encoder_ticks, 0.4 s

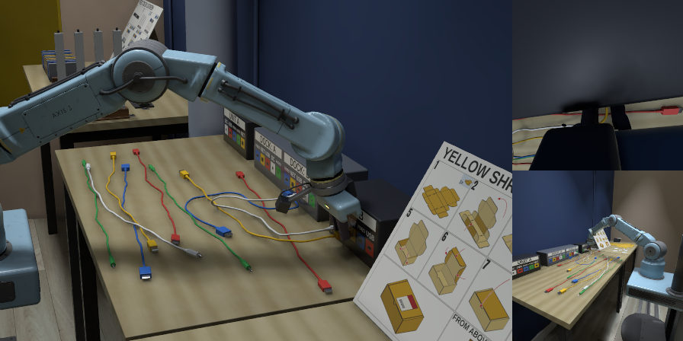R joints 24 57 2 60 -9 57 -42, 724 -264 48, 27 0 -96, 0 -100 0, 14. Torso joints 407. Base. Camera 127 -1444 608, 32 89 -32, 94 -34 0
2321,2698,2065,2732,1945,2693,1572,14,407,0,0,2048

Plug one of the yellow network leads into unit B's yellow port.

2312,2727,2062,2673,1937,2724,1569,8,407,0,0,2048
